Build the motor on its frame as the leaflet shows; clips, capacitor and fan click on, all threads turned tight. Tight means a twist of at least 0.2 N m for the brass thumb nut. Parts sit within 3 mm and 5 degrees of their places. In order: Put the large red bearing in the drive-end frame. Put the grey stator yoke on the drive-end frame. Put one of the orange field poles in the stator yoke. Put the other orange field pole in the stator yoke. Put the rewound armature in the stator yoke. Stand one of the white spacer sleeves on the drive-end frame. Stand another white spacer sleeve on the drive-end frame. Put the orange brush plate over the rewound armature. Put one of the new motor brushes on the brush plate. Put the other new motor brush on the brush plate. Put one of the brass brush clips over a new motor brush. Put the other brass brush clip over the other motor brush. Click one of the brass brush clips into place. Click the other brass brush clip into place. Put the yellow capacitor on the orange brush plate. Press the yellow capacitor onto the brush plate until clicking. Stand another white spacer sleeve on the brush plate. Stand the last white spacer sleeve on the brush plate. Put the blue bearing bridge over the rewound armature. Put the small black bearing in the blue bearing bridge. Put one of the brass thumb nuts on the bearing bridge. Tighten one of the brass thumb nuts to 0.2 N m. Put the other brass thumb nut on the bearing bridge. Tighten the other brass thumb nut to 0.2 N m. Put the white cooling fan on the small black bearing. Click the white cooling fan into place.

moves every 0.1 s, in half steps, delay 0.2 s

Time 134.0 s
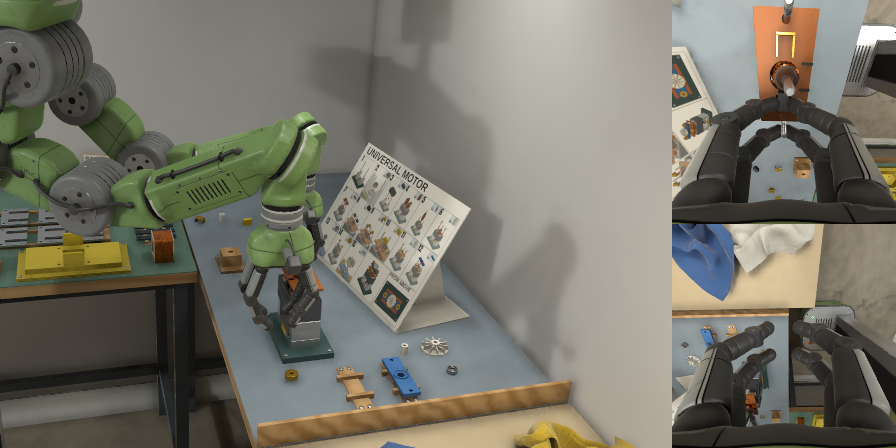C525 R490656511500600500405500469020t518482647i518518646m482518647r482482647e419620526 L492684613499600500405499469007t518510646i518487646m482494645r482505646e418640620

Lt500499500i500501500m500501500r500499500
Lt500501500i500499500m500499500r500501500
Lt500501500i500498500m500498500r500501500
Lt500502499i500498499m500498499r500502499
Lt500503499i500498499m500498499r500502499
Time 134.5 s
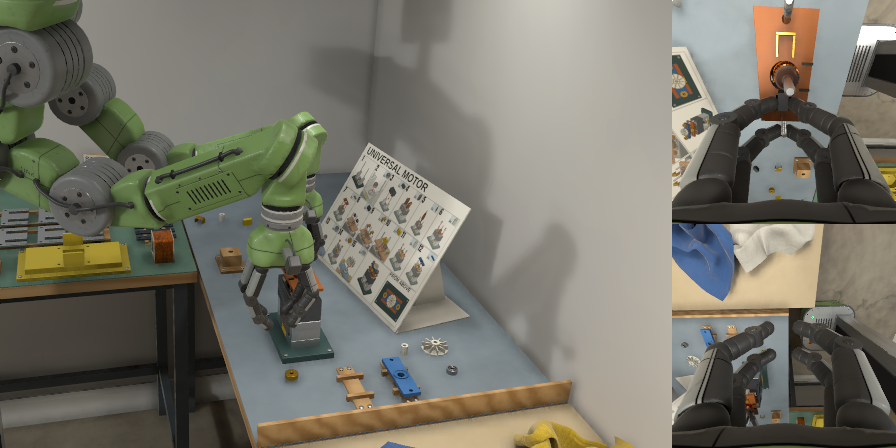C525 R490656511500600500405500469020t518482647i518518646m482518647r482482647e419620526 L493684613499600500405499469011t518512647i518485647m482492646r482507646e418640620

Lt500505500i500495500m500493500r500509500
Li500497501m500493501
Li500499501m500494501r500507501
Li500502500
Li500502500
